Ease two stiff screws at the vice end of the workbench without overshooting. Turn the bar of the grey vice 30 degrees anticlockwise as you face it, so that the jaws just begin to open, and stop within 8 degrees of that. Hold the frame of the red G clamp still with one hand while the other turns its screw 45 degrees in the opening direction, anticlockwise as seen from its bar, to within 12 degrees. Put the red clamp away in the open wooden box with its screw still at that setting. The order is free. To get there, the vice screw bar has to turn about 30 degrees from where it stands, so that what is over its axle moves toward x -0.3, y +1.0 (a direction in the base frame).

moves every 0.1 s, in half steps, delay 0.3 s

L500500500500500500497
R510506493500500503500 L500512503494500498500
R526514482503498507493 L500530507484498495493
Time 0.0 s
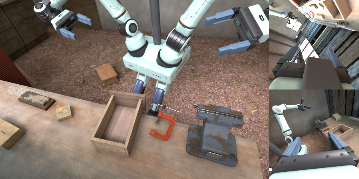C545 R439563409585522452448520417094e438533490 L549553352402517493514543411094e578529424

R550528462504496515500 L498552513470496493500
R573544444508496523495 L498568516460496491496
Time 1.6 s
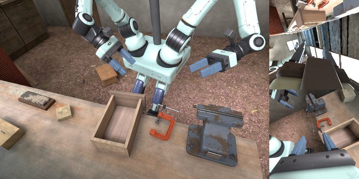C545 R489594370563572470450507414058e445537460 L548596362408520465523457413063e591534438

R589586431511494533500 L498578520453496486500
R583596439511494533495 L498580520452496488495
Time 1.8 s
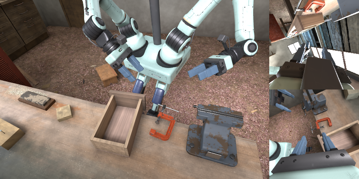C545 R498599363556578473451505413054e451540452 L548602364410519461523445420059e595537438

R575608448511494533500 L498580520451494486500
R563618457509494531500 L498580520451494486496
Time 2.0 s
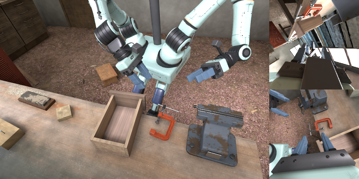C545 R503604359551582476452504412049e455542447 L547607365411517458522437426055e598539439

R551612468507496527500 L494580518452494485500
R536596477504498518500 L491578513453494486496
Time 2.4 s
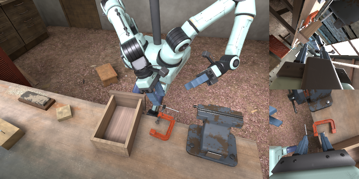C545 R516623350535592483455501411044e474554430 L547621369414510451519416450046e616558443

R502514497499500502497 L473576493453496486500
R500502500500500500500 L467572481453494486497e536656499
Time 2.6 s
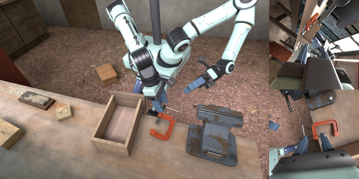C545 R519630349531594484456500410044e478558427 L546627370415507448516409461042e622569445

L463562473457494488500e522636479
L460550466464496489500e509608460
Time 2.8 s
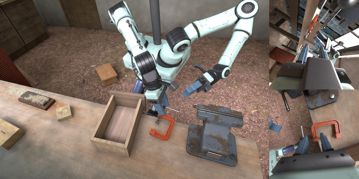C545 R519631348530594484456499410041e478559427 L544634369416503447513404474038e626581446

L468536469476498492500e504572461
Le500540473
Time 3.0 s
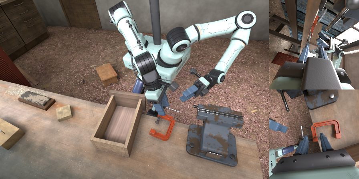C545 R519631348530594484456499410041e478558427 L542639368417499445510401487035e629594445

hold
L498502499
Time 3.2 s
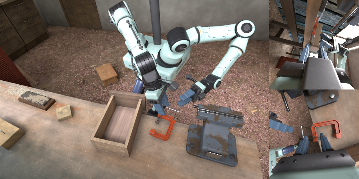C545 R519631348530594484456499410041e478558427 L538642365417496445508400495035e629601442

R500500500
hold
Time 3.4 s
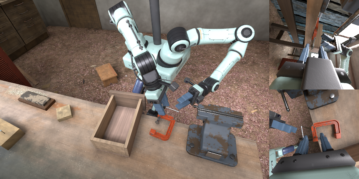C545 R519632349530594484456499410041e478559427 L537644364417496444507400497035e629603440

R501504498 L497500498
R504516498 L487500493e498500482
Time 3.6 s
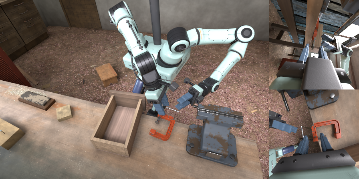C545 R519631349530594484456499410041e478559427 L537643364417496444507400497035e629603440

R511530495500500500496 L473498483500500500492e497508466
R515550493 L456498473e494512444
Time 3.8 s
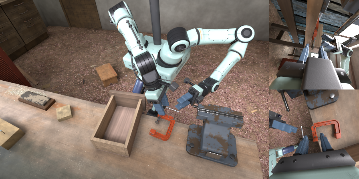C545 R519632348530594484456499410041e478559427 L537643364417496444507400497035e629603440

R517560490500500500496 L447498467500500500495e490516431
R517556490 L451498469e490516436
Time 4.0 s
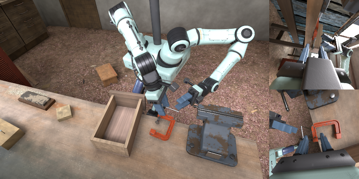C545 R520633348530594484456499410037e479559426 L536643363417496444507400497027e629604438

R513544492 L462500477e491514451
R508526496 L478500486
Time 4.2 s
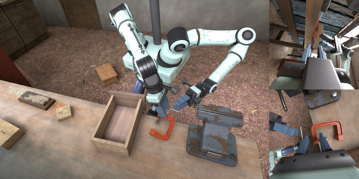C545 R521638348530594484456499410033e480562425 L532643360417496445507400497022e629605433

hold
hold
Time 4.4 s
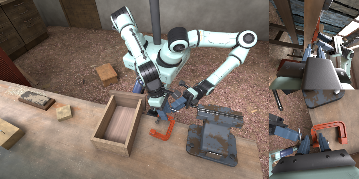C545 R522642347530594484456499410033e481564423 L528643358417496445507400497022e628606428

R500500500500500500467 L500500500498500499478
hold
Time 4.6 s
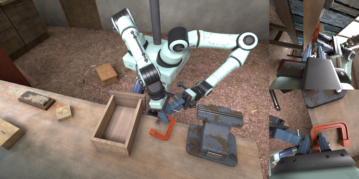C545 R523643347530594484456499410033e481565423 L527643357417496445507400497022e628607427

hold
L500500500500500500500
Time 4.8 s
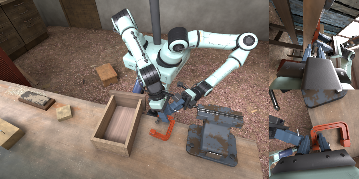C545 R523644347530594484456499410017e481565423 L527643357417496444507400497005e628607427

hold
hold
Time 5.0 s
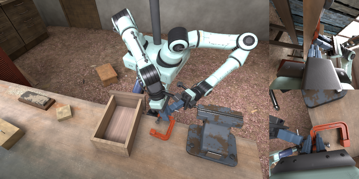C545 R523644347530594484456499410017e481565423 L527643357417496444506400498004e628607427

L500502500504500508500e496496485
L500504500508500516500e494494474
L500508500514500528500e491500461
L499510502519500536500e487510456
L497510500521500540500e486518455
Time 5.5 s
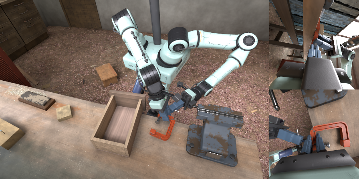C545 R523644347530594484456499410017e481565423 L527643357417495444508400497004e627606426

L496510502521500542500e484526457
L496510502521500542500e486538468
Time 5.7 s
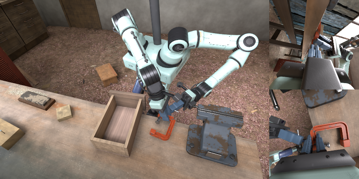C545 R523644347530594484456499410017e481565423 L527644357418491444516402493004e627607422

L496512502523500544500e486550478
L496510502523500544500e485550479
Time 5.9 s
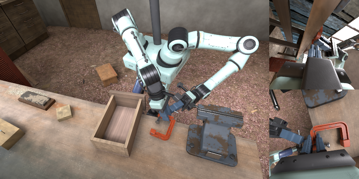C545 R523644347530594484456499410017e481565423 L527645357419484443527405488004e626609419

L493510503523500544500e481546472
L493510503523500544500e477540464
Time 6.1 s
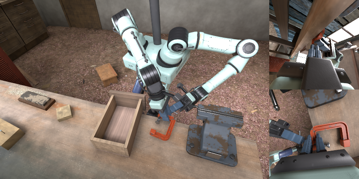C545 R523644347530594484456499410017e481565423 L526645357421480443536408484004e625610417

L492510504521500542500e475540462
L495508504519500536500e480534473
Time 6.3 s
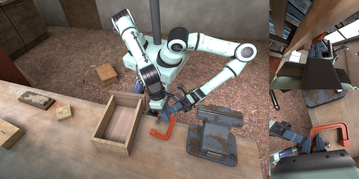C545 R523644347530594484456499410017e481565423 L526646358424472441549416477004e623616415

L495506504514500528500
L496504502510500517500
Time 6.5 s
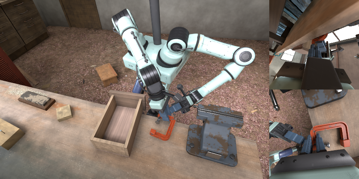C545 R523644347530594484456499410017e481565423 L525647358428466439559424472004e621619412

L497502500506500509522
hold
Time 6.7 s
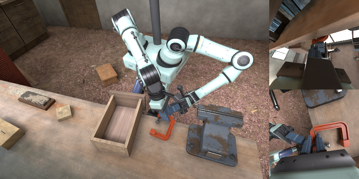C545 R523644347530594484456499410017e481565423 L525648358432462437566432468004e620622410

hold
hold
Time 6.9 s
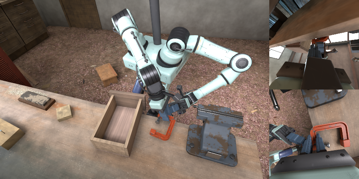C545 R523644347530594485456499410017e481565423 L525648358434461436570437467004e619624410

hold
hold
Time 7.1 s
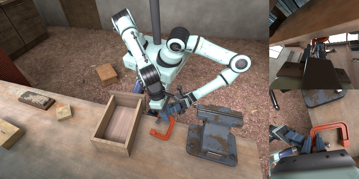C545 R523644347530594484456499410017e481565423 L525648358434460436570437466026e619624410

L514506515
R500496500 L529514531500502497503
R500482500 L546520546503502485500
R497460500 L554518551507504470500e529416531
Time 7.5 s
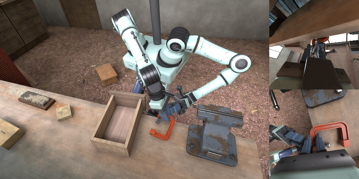C545 R523644347530594484456499410017e481565423 L525648358434461436570437466026e619624410

R488426499496498502500 L560504541510506458500e530370527
R476400500493496503500 L563486526511508454500e525340530
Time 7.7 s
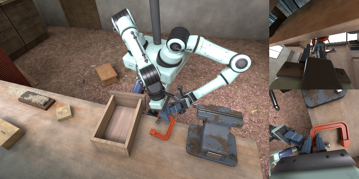C545 R523644347530594484456499410017e481565423 L527649361434461436570437466029e621622413

R458382500490494503500 L563466506512508452500e516330546
R446378500490492503500 L561454495512508452500e502326558
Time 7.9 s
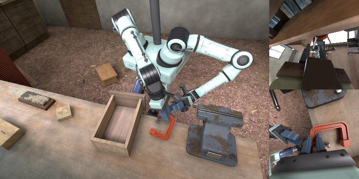C545 R523641347530594485456500410017e481563424 L531651365430468436564432464029e624613415

R434378499489492505500 L555450488514508451500e485326561
R427386499491492506500 L555450485514508451503e463320547
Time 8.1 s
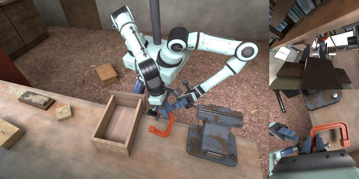C545 R521633347530594483457498410017e479560426 L537650367425480437554426460029e626600418

R417394499491492506500 L555448485512506449500e434314524
R404408500491492506500 L558446485512506449500
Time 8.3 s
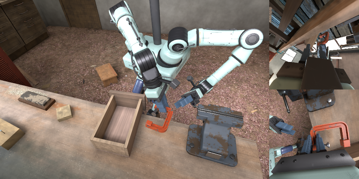C545 R516623347530594482459495409017e477555429 L541646366422492438543421456029e625586423

R387434500491492506500 L556446484512506449500
R377458500490492503500 L557446482514508451500
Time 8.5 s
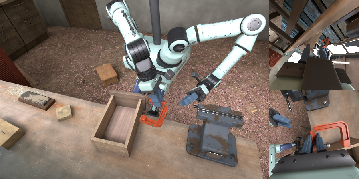C545 R511614346529594480461492408017e474553431 L546642365420506440530417452032e621571426

R371480501490492503500 L557448479512508452500
R371492501492492504500 L553452474512508452503e311382445
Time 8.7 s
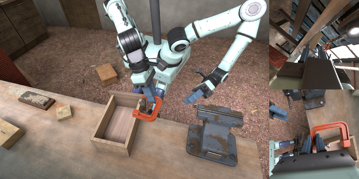C545 R503607346528594478463489408017e470551433 L551638364421519441517416449032e612555426

R387500500492494504500 L530472465511506454500e323420434
R411502500494496505500 L505492459509506460500e349452433
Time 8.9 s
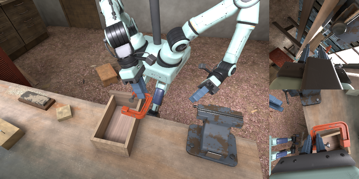C545 R493604346527593477466487407017e465550435 L555633363424532444504416445032e599542423

R446502500 L493504465507504473500
L492506480
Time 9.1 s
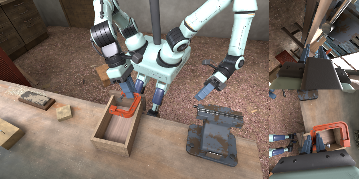C545 R483603346527593475468485407017e461550436 L560629361428544447492419442035e584534418

hold
hold
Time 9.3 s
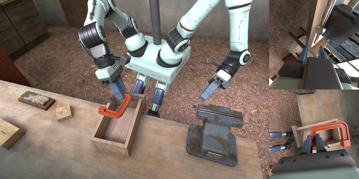C545 R475604346526593474469483407017e458550436 L560629357433554450482422440035e574531413

hold
R500498500498500499500
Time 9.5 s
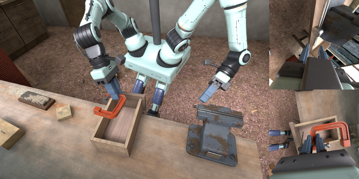C545 R473604346526593474469482406017e458551436 L559630356434557451479424439035e572531412

R500498500
hold
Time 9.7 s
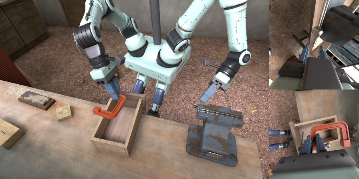C545 R473604346526593474469482407017e458551436 L559630356434557451479423439035e572531412

hold
R500522500 L492506494500500500497
R500550500500500500500 L484512488500500500495
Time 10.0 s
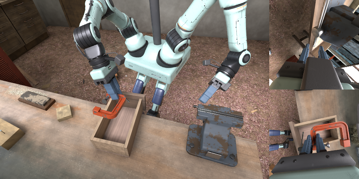C545 R473604346526593474469482407017e458551436 L559630356434557451479423439035e572531412

R500586500506500499500 L472522480
R500602500511500495500 L468528477498500499500
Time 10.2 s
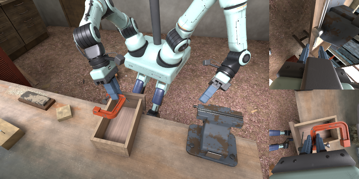C545 R473604346526593474469482407017e458551437 L559630356434557451479423439034e573531412

R500596500514500495500 L469528478
R500578500514502495500 L476522482
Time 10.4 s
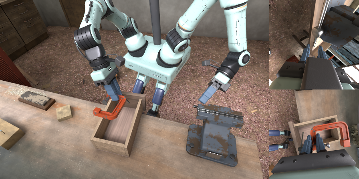C545 R473608346526593474469482407017e457551436 L558631355434557451479423439030e576532414

R504560495510506497500 L485514489
R507552493510514497500 L494506495500500500470
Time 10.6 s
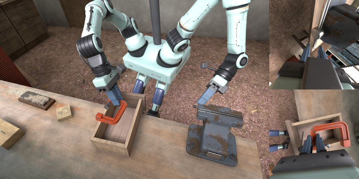C545 R474617346527593477469486406017e456555433 L555633353434557451479423440030e582534415

R514550488507520497500
R516548485508526496500 L500500500502500501500
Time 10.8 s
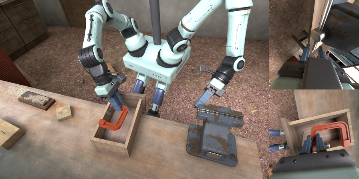C545 R474623346529594481469490406017e456558431 L553635351434557450479423440030e585536415

R517550483508526496500 L500496500504500508500
R516548485508526496500 L500490500505500516500
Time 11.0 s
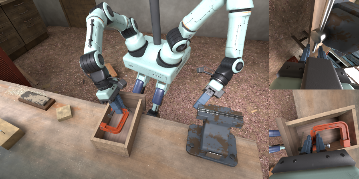C545 R474628345529594482465493407017e457560429 L553635351435557450479423440012e586536415

R512544487507520497500 L500482500510500527500
R509534491504514498500 L501476498513500537500
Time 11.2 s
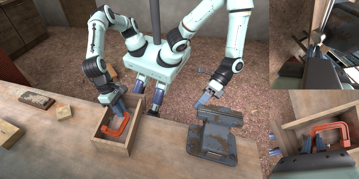C545 R476632344529594482458496409017e459562428 L553635351434557450479423440012e586536415

R504526495 L502472497516500543500
R501520498501502498500 L504470498517500545500
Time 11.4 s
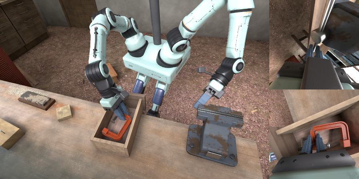C545 R477636343528594483452499412017e460565426 L553634351432555452482423438012e588537416

R500514500501500498500 L505470496516498546500e552540500
R498508499501500498500 L508472496516498543500
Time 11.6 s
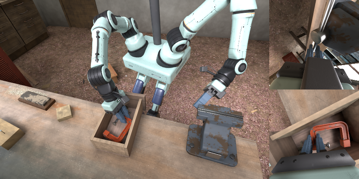C545 R478639342528594483449500414017e460566425 L553633351426549454490424435012e593540416

R500504500 L508476496512498538500
L507482497511498530500
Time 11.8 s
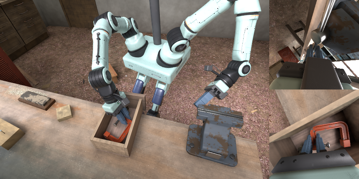C545 R478641342529594483448501415017e460567424 L553630351420542456499427432012e597543417

L504488498506498519500
hold
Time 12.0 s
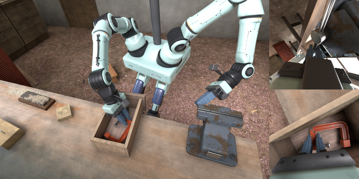C545 R478641342529594484448502415017e460568424 L554628351416534458508430429012e601546417

L501498498
hold
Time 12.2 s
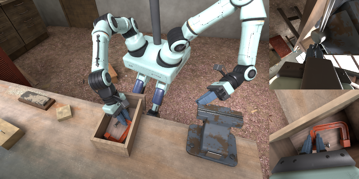C545 R478641342530594484448502415017e460568424 L554627350413528459513433427012e603548417

hold
R500500500500500500514 L501500498499498502520
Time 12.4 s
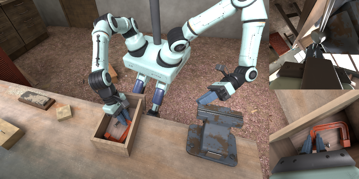C545 R478641342529594484448502415017e460568424 L554626350413526459515434426012e603549417

hold
hold
L500500500500500500500
